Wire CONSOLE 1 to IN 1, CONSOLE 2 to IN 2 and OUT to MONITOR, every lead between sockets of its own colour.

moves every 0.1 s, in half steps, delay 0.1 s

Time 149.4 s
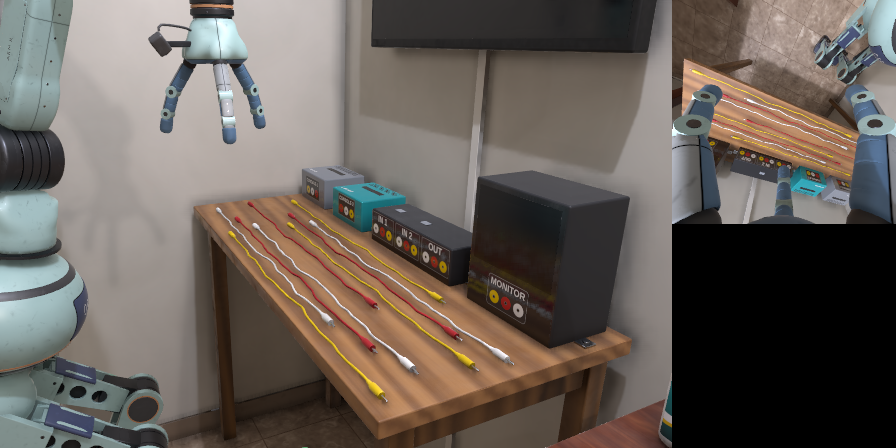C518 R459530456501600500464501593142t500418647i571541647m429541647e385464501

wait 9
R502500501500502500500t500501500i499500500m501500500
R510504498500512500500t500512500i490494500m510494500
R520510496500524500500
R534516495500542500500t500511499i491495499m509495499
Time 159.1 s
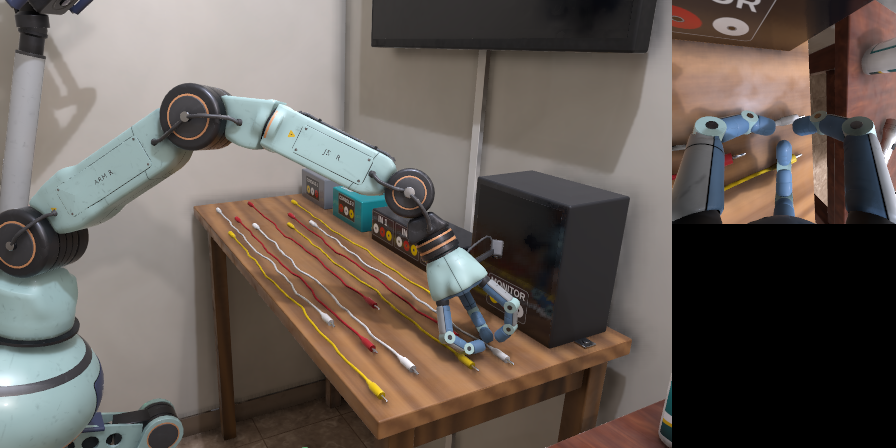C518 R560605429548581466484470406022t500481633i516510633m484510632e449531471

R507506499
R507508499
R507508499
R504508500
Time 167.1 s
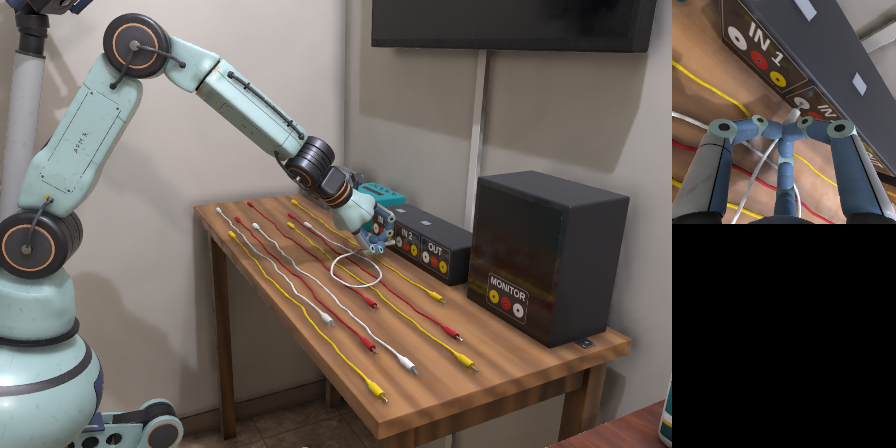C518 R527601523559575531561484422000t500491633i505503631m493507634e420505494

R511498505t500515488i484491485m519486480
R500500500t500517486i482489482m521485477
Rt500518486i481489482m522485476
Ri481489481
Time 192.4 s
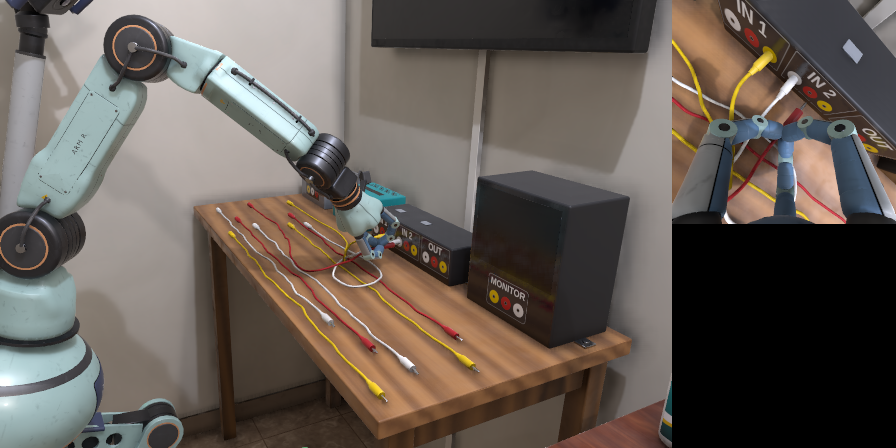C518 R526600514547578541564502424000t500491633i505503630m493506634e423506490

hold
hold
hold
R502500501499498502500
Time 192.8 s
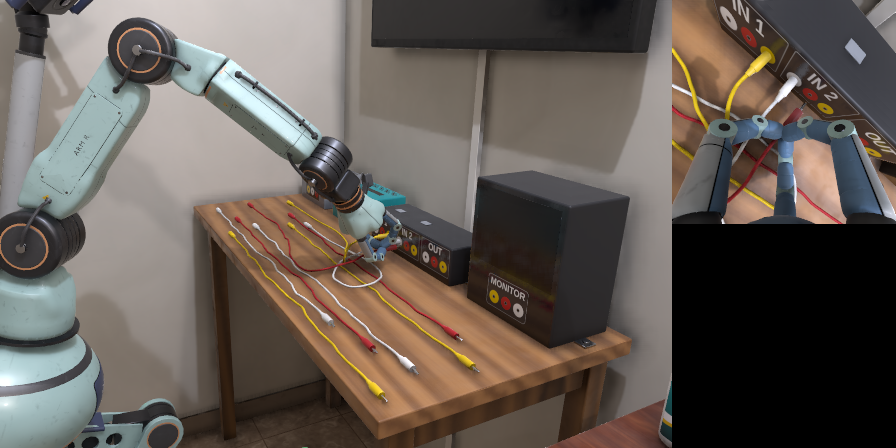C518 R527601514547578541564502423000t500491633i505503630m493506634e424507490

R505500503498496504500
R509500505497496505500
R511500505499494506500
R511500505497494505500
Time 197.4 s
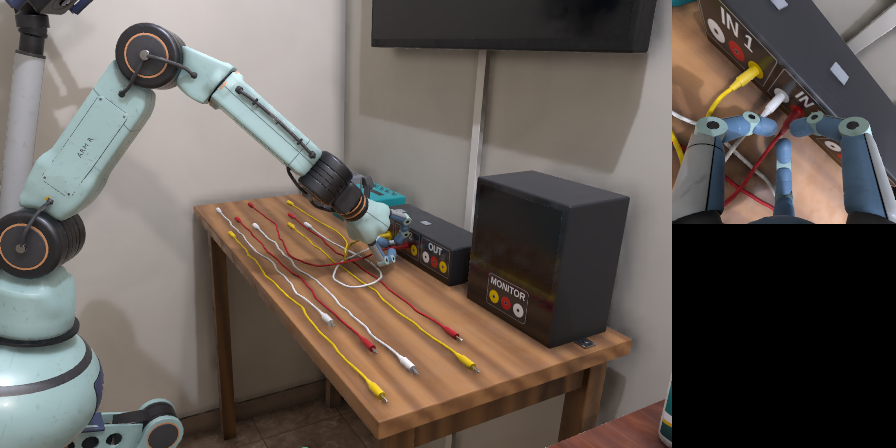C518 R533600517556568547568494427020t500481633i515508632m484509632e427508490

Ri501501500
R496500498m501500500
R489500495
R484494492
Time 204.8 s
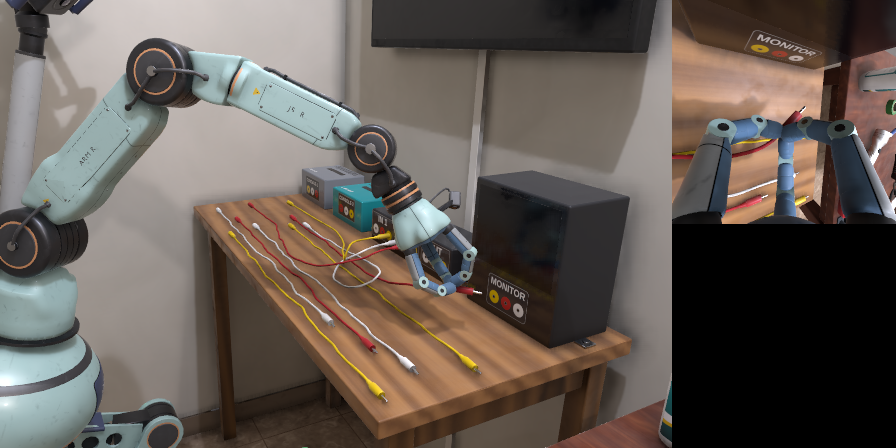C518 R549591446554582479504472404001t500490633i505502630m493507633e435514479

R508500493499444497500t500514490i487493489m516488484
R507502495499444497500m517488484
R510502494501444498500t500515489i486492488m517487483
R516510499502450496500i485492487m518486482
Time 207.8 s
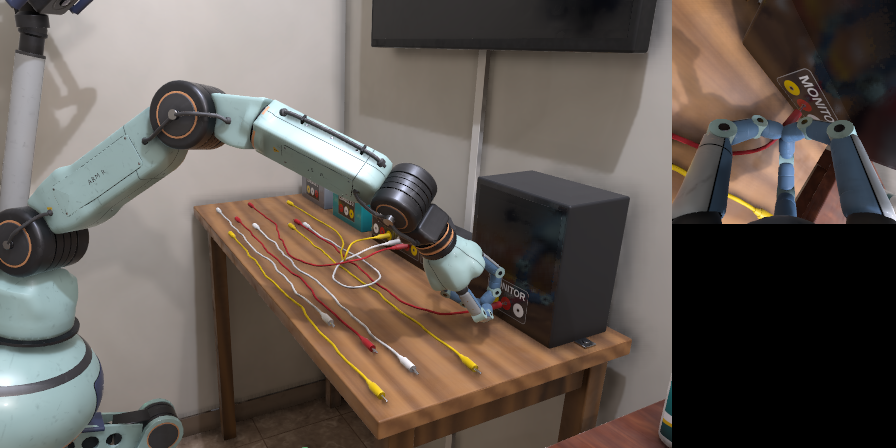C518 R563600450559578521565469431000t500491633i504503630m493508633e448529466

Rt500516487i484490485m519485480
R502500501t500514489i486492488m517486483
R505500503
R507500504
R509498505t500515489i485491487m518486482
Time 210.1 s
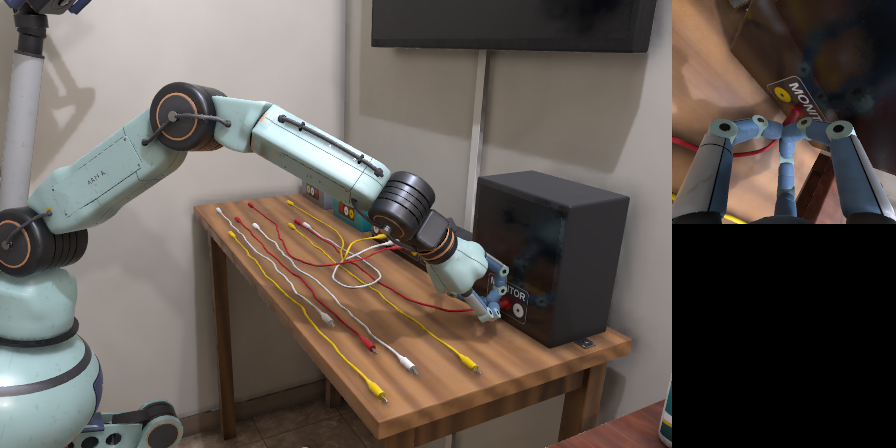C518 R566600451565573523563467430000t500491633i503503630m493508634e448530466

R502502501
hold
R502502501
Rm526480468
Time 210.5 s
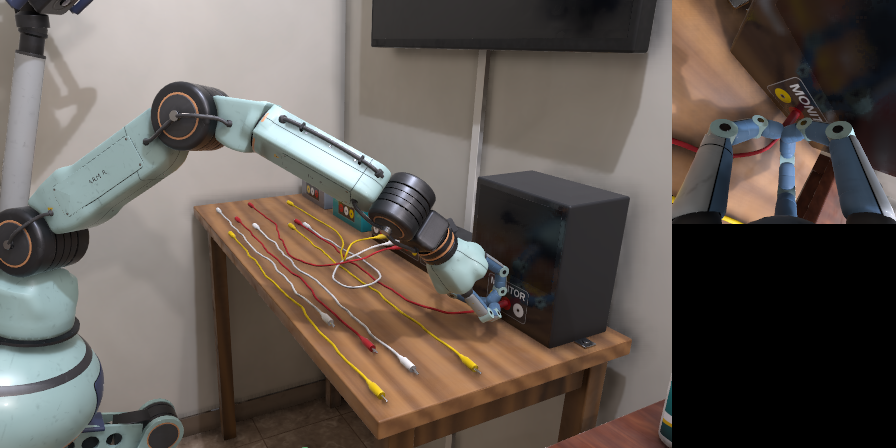C518 R566600451565572524563466430000t500491633i503503630m493509634e448530466

hold
hold
R500500500
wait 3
Rt500517486i483489482m521484477
Rt500506496i493496495m508494494
R500498500t500499500i501500500m499500500
Rt500497500i503502500m497502500
Rt500490500i511506501m490504499
Rt500491499i511506501m491502498
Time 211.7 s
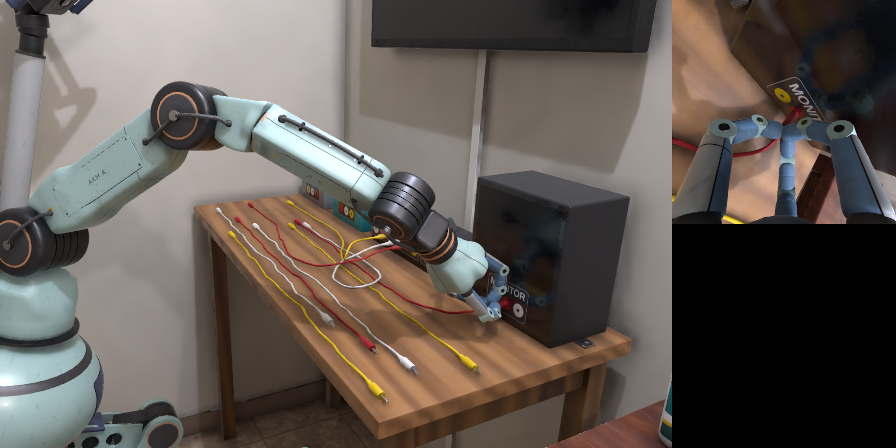C518 R566600451565572524563466430002t500490634i504503631m492509635e448530466

Ri510505502m493500499
Rm497499499
hold
hold
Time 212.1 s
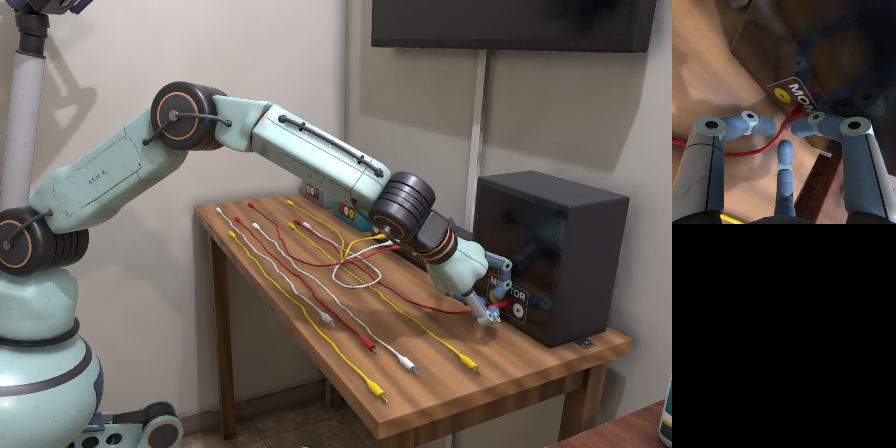C518 R566600451565572524563466430021t500481633i516509632m484510633e448530466

Rm500499500
R495500497
R487500494
R482494491
R478486491
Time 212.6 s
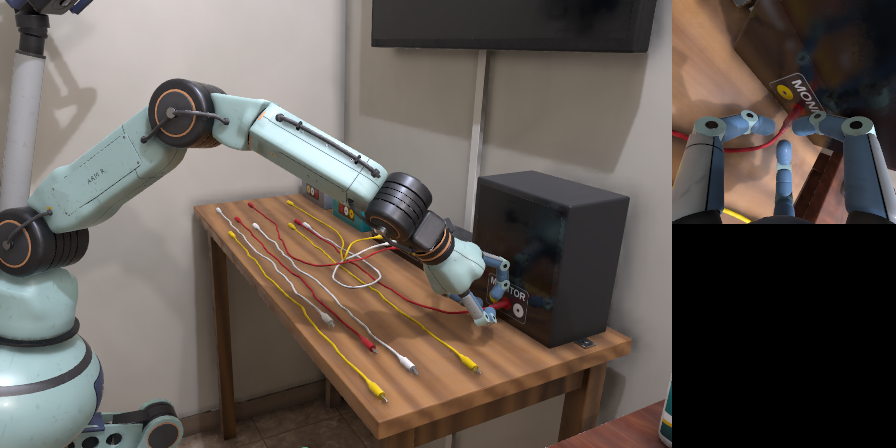C518 R564600451565572524563466430022t500481633i516509632m484509633e447529466

R474470489
R471456486500502500500
R469456478501518503500
R471466474502536505500
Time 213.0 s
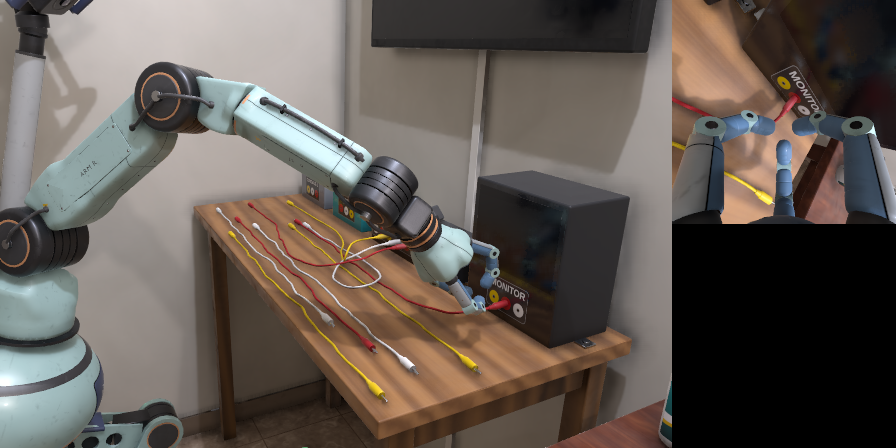C518 R558593447566572522561466428022t500481633i516509632m484509633e442523466

R477482475501550507500
R485500477501556507500
R489506477501558507500
R488506478501558507500
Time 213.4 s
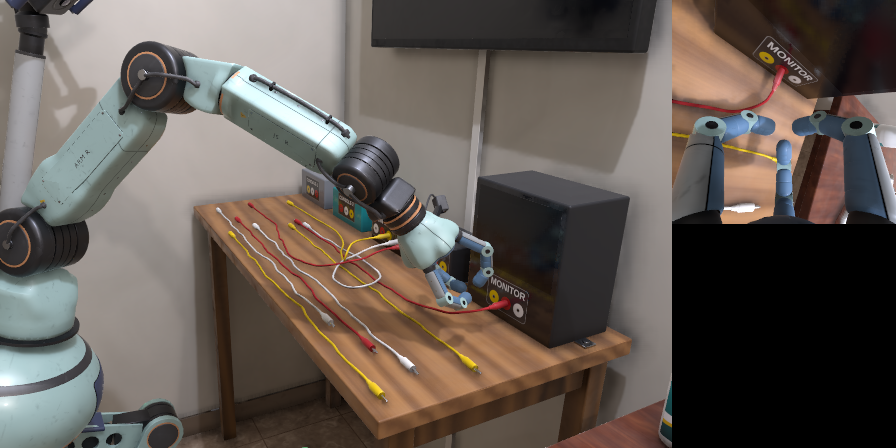C518 R554590441566575499532470410022t500481633i516509632m484509633e436516471

R488508478503560508500
R490508479503560508500
R489508477501560507500
R490506475501560507500
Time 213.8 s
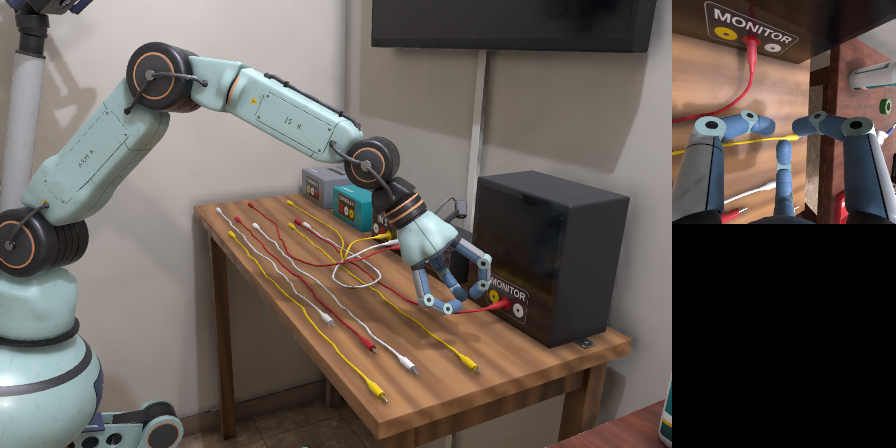C518 R551592436555579474493473404022t500481633i516509632m484509633e437516475

R490506475501560507500
R490510475501560507500
R490522479501554507500
R490534484502544505500
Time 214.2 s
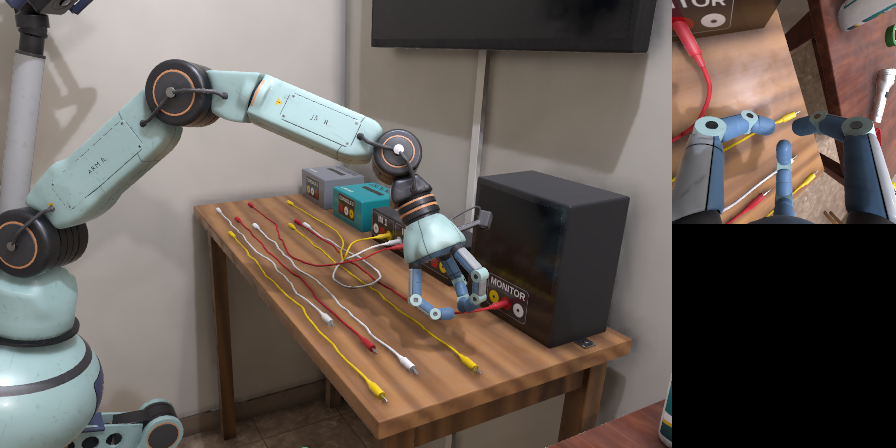C518 R548594430535582455454473415022t500481633i516509632m484509633e443522476

R494540490501528503500
R497536496499514502500
R498524499
hold
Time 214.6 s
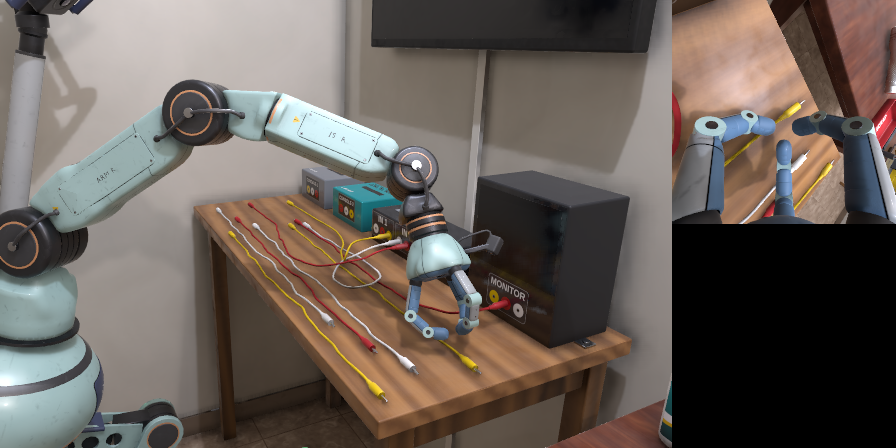C518 R547602428524583449440472425022t500481633i516509632m484509633e449529476

hold
hold
R501500498
R503504495500502500500
R504506493500504500500
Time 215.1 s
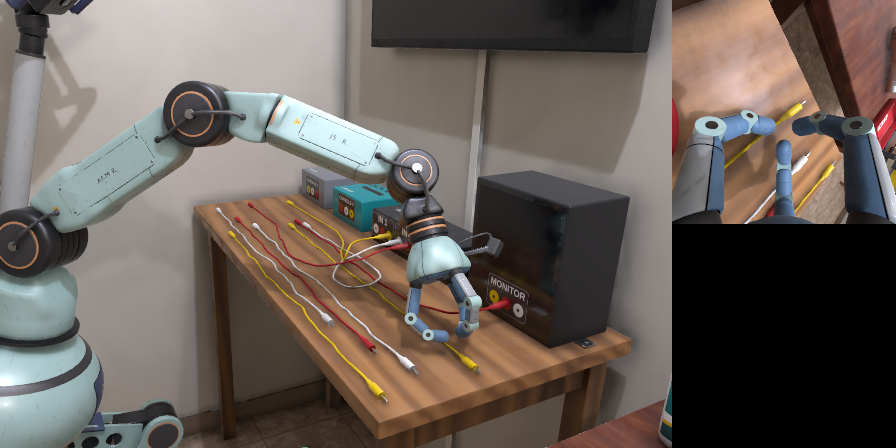C518 R547602428524583449440472425022t500481633i516509632m484509633e449530476

R505506491502504501500
R503504490502504501500
R503504490500504500500
R504506493500504500500
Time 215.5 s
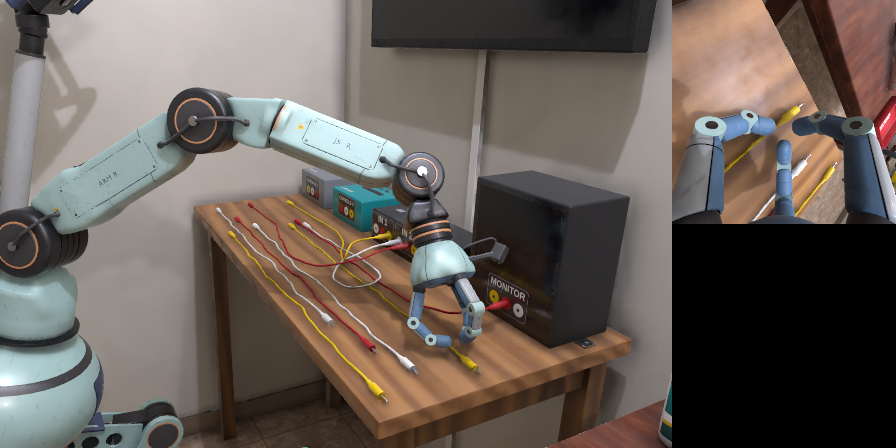C518 R548603426522583449438472427022t500481633i516509632m484509633e451532474

R504506493500504500500
R504506493500504500500
R502506492500504500500
R502508492500504500500
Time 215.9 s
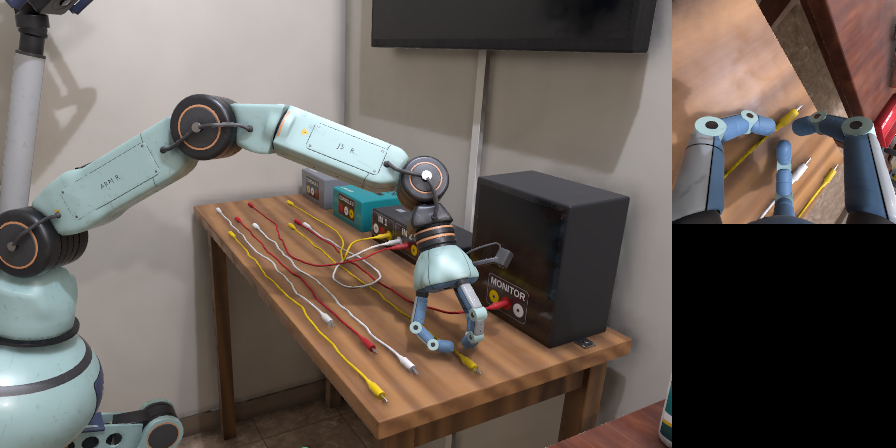C518 R548605424521583449436472429022t500481633i516509632m484509633e452535474

R503510495
R502510496
R501510498
R500510500
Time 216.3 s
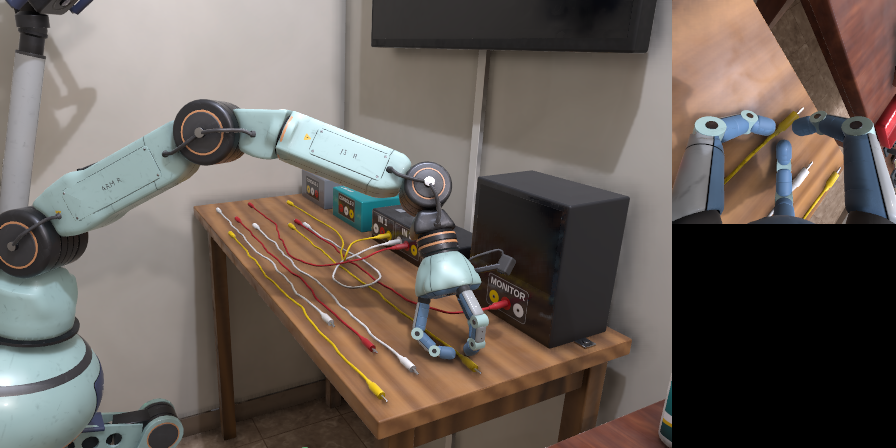C518 R549606423520583448435472430022t500481633i516509632m484509633e453536473

R500510500
R500500500
hold
R500500500
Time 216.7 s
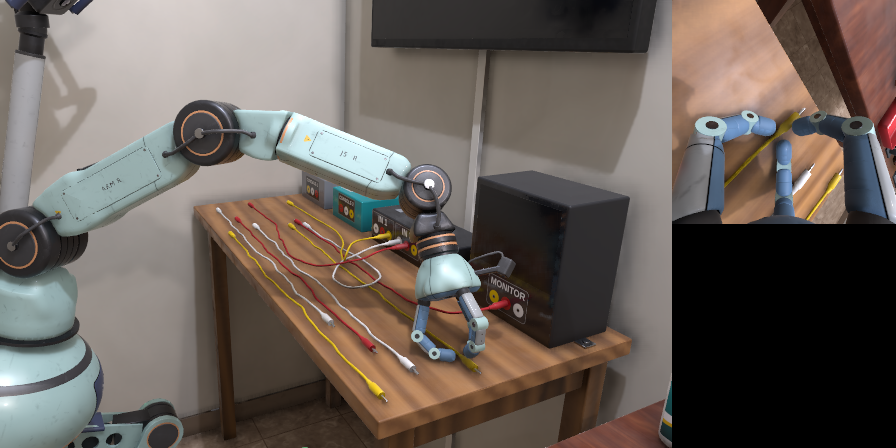C518 R549607423520583449435472430021t500481632i516509632m484509633e453537473

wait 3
R500502500t500502500i498499500m502499500
R500504500t500505500i496498500m505497500
hold
R500506500t500504500i496498500m505497500
R500506500t500504500i496497500m505497500
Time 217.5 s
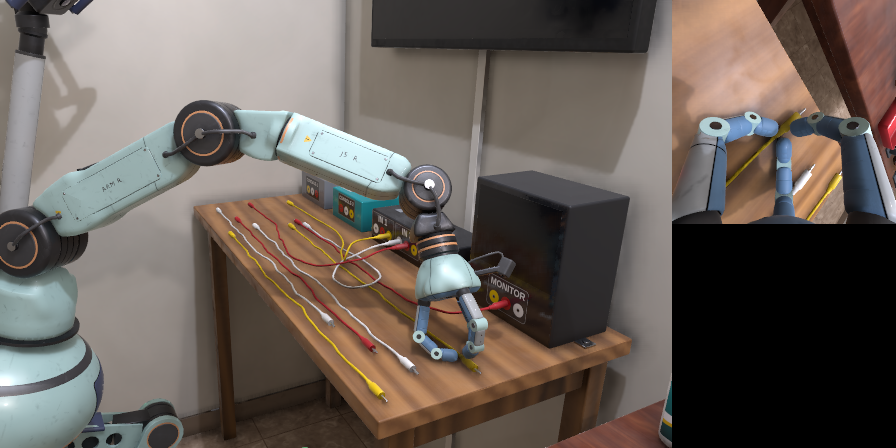C518 R549607423520583449435472430014t500485632i513508632m487507633e453537473

R500508500t500504500i496497500m505497500
Rt500504500i496497500m505497499
R498508499t500504500i500501500m503499499
Rt500502498i496498497m504498496
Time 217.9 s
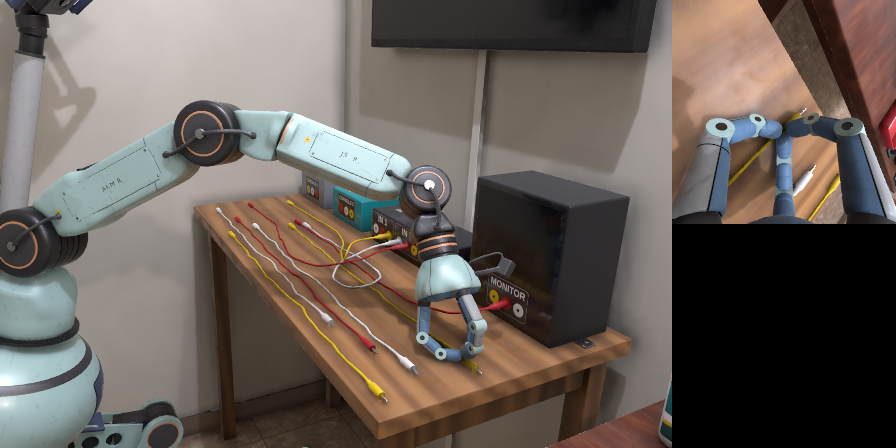C518 R549608423520583448435472430006t500489633i511506633m492505633e453537473

Rt500504497i493497496m506496495
R501508498
Rt500504497i494497498m507495495
Rt500504497i496498499m507495495
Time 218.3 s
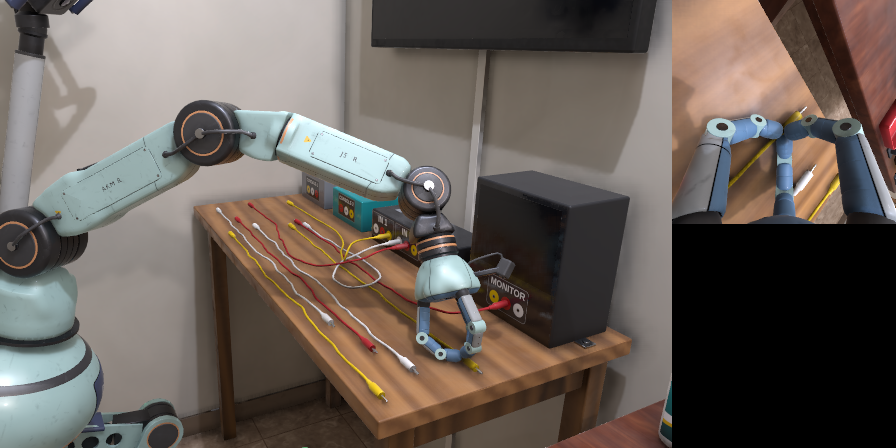C518 R549608423520583449435473430002t500490632i507504630m493505633e453537473

Rt500505497i496498498m508494494
R499504497i495498497m509494493
R501488498497498501500t500506496m509493493
R500468500497492501500t500507495i494497496m510493492
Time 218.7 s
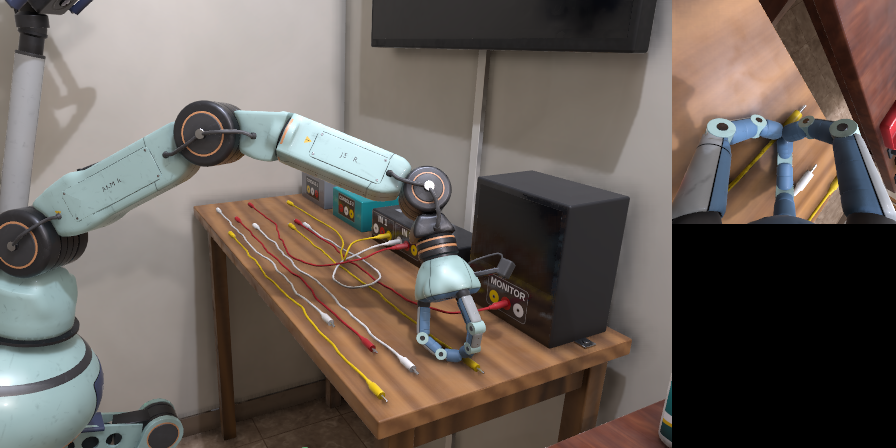C518 R549608423520583449435473429001t500490632i506503630m493505633e453537473

R501452503495476502500i493497496m511492491
R500448504491460504500t500508495
R501446507488448505500t500509494i492496495m512492490
R501446507487444504500i492496494m513491489
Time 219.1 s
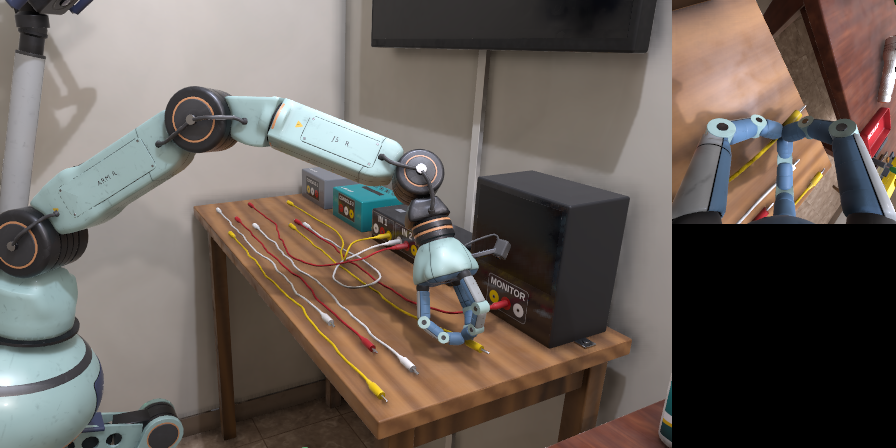C518 R549599424527582449448468421001t500490633i506502630m493505633e449530474

R502446510487442504500t500510493i491495493m514491488
R501452512488442505500i490495493
R500460518487440504500t500511492i490495492m515490486
R500470527487440503500i489494492m516489486
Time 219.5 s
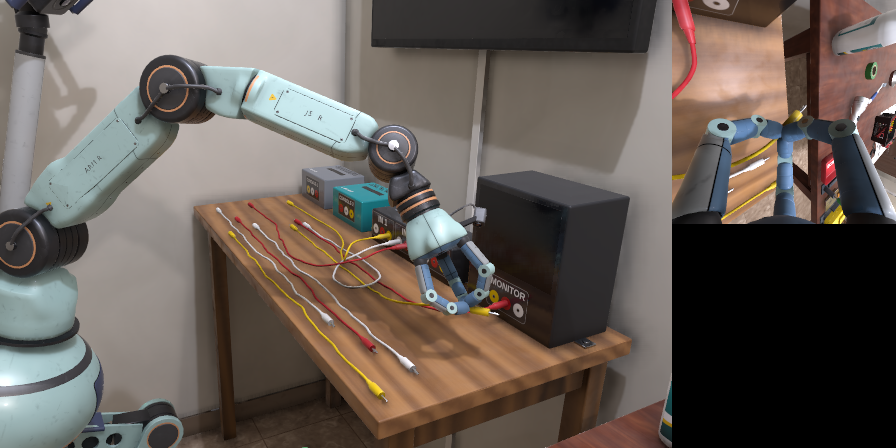C518 R550588426545578457487458410001t500490633i505502630m493506633e440519475

R498482539486440502500t500512491i488494491m517489485
R498496548487442500500i488494490m517489484
R497514563487440498500t500513490i487493489m518488483
R497526572486440497500
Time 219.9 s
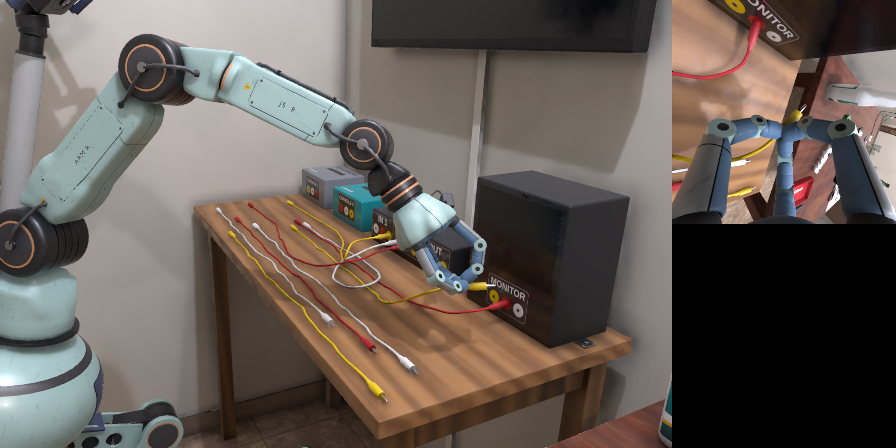C518 R550584435560575472526449418000t500490633i505502630m493505634e433513476

R502538571487446495500t500514489i486493488m519488482
R509546563490456497500t500515489i485492488m520487481
R518552545494472499500
R522550527t500514489i486493488m519488482
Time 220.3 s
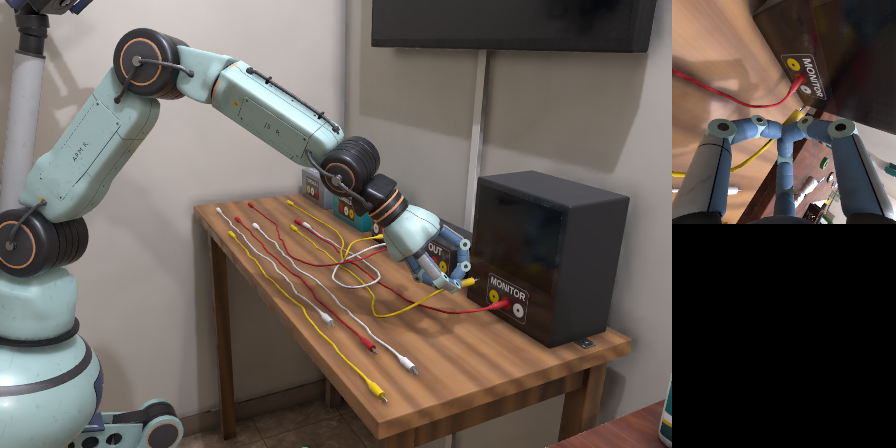C518 R551591450569572490552441439000t500490633i505502630m493506634e432511478

R521536515t500515489m519487481
R519524512i485492488
R513514506
hold
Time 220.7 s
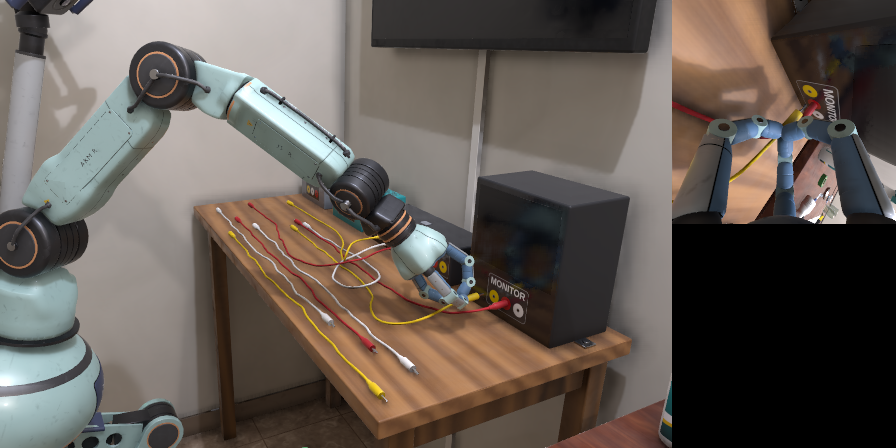C518 R555600454569572493556440442000t500491633i505502630m493506634e437516478

R502502501
hold
hold
hold
R502500501500498500500
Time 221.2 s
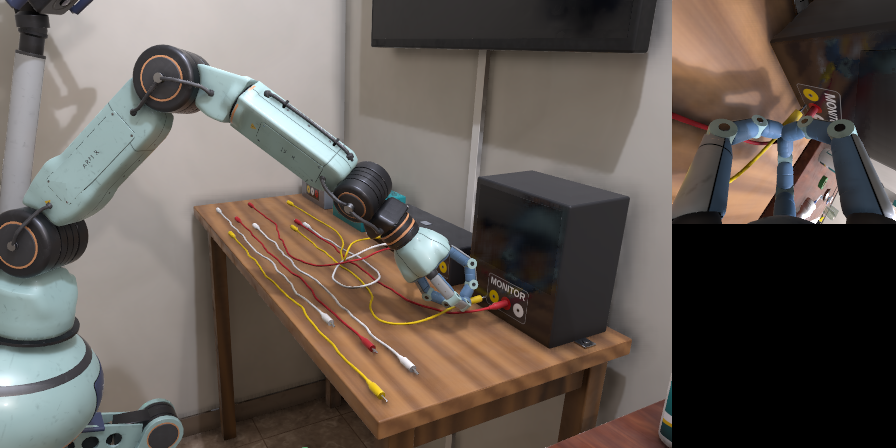C518 R556601455570572493555440442000t500491634i505502630m493506634e438517478

R505500503498496504500
R510498503496496507500
R510498503496498507500
R510498503496498507500
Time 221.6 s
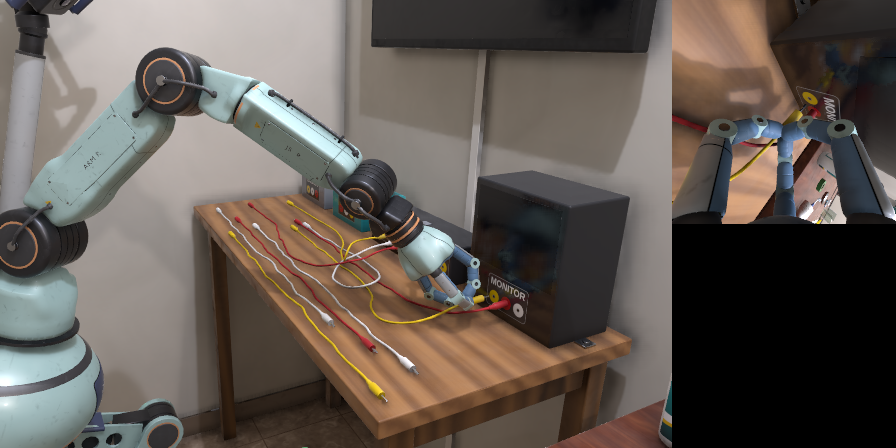C518 R558601455567574493559441444000t500491634i505502630m493506634e439518478

R509500505497498505500
R509500505498498504500
R509500505
R509500505
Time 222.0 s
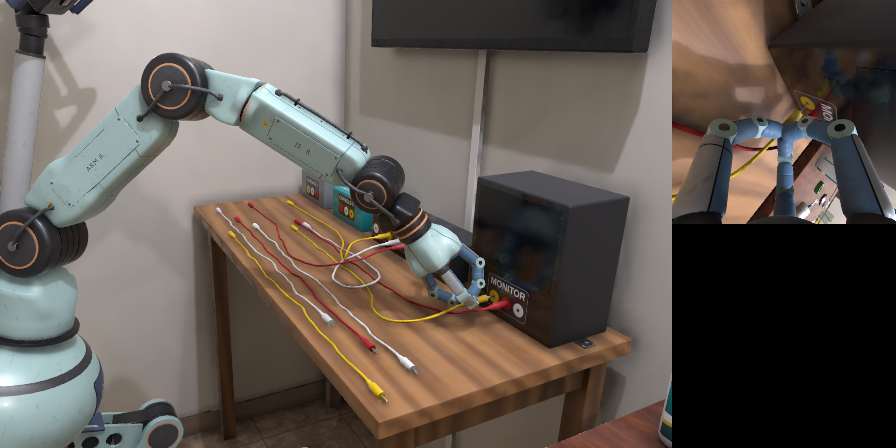C518 R559600456565576493562443446000t500491634i505502630m493506634e441520478

R509500505
R509498505
R511500505t500516487i484492486m521486479
R500500500t500517485i482490483m523485476
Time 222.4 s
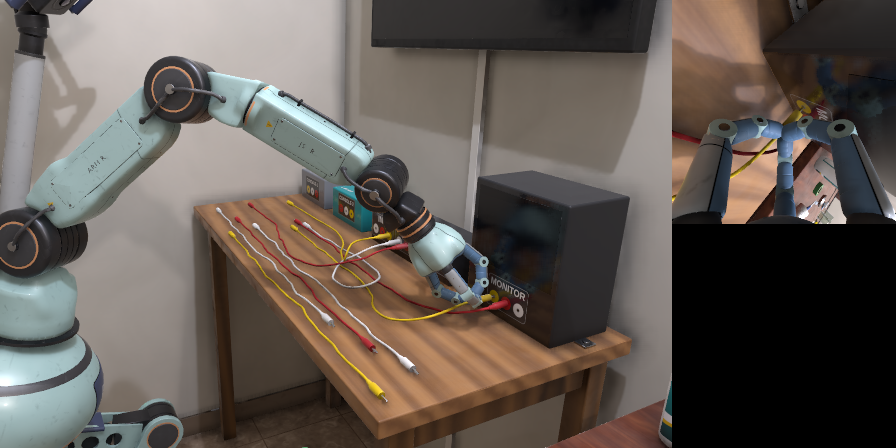C518 R561600457564576493562443446000t500491634i505502630m493505634e442521478

Rt500518485i481490482m524485475
hold
Rt500518485
Rm523484474
